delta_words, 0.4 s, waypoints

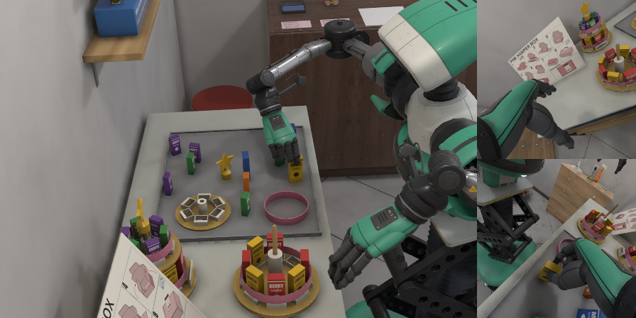R 92 926 1328, 20 98 5, 23 0 -97, 4, tips 19 33 125, 18 62 125, 7 44 74, -10 40 66, -21 39 59. L 178 749 740, 0 100 0, 99 0 14, 96, tips 15 12 123, 21 -106 124, 4 -106 125, -13 -107 122, -28 -104 102. Base. Camera 1009, -3 57 82, 100 6 0

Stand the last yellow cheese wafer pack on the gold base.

R left 1 up 19 near 6 cw 1 close 4t501506499i500495499m500500500l500500500 L right 0 B500500500
